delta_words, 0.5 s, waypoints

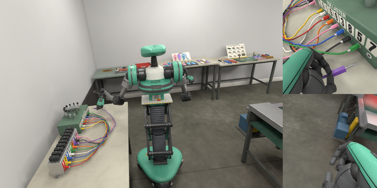R 495 732 1861, -9 94 32, 99 12 -8, 7, tips 18 31 106, 18 63 108, 6 43 74, -10 40 66, -22 39 60. L -578 895 1690, -33 94 11, 4 -10 99, 0, tips 18 -37 106, 19 -54 108, 7 -45 63, -10 -43 56, -22 -42 51. Base. Camera 1766, -4 40 91, 100 9 0

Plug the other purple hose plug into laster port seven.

R right 0 open 1t500500501i500500500m500500500r500500499l500500500 L left 36 down 28 near 9 ccw 7 open 1t504474481i506524480m500501500r500500500l501501500 B500500500
